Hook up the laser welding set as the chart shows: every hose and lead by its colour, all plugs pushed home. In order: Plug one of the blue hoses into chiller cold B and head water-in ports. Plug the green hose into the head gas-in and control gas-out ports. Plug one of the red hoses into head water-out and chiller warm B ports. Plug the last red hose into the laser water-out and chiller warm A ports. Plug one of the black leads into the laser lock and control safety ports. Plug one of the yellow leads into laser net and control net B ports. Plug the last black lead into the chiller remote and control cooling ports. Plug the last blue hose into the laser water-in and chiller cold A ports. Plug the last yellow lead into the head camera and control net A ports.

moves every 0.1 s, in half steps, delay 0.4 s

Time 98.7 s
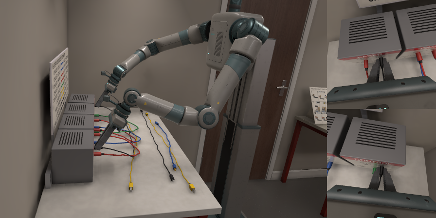C518 R403630644451587488477500597014e484531710 L439630497451586488475500597014e555588515

hold
hold
hold
hold
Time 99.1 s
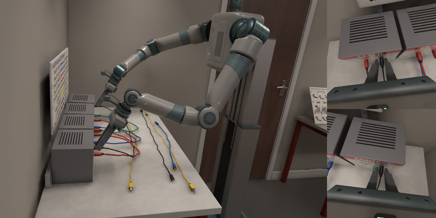C518 R404629644452587488477500597021e484531710 L440630496451587488475500597021e555588515

hold
R502498500
hold
hold
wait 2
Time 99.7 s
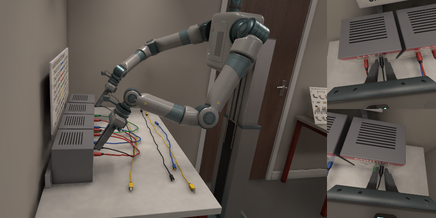C518 R403630644452587488477500597021e484531710 L439630497451587488475500597021e555588515

R521474505500508500500 L523474502500492500500
R540452512500518500500 L541452503500482500500
R553444526500532502500e513482532 L556444495500472500500
R554452536500542502500 L560454480500464500500
R549470543500548500500 L557474466500458500500
R546486543500550500500 L549488455500456500500
R542494546502550500500 L547496452500454500500
